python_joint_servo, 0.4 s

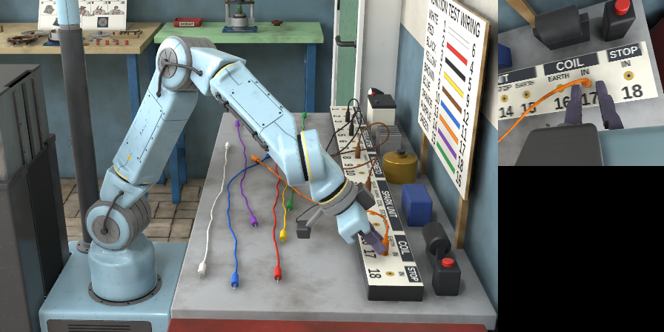R joints 15 23 -30 95 43 52 -88, 576 -298 53, 66 -1 -75, -1 -100 1, 21. Torso joints 276. Base. Camera 412 -1302 597, -5 92 -38, 100 4 -1
arm.servo_j([0.260, 0.402, -0.531, 1.654, 0.747, 0.899, -1.535])
arm.gripper.move(0.021)
torso.move(0.276)
base.move(0.000, 0.000, 0.000)

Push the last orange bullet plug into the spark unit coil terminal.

arm.servo_j([0.240, 0.295, -0.589, 1.647, 0.546, 1.028, -1.426])
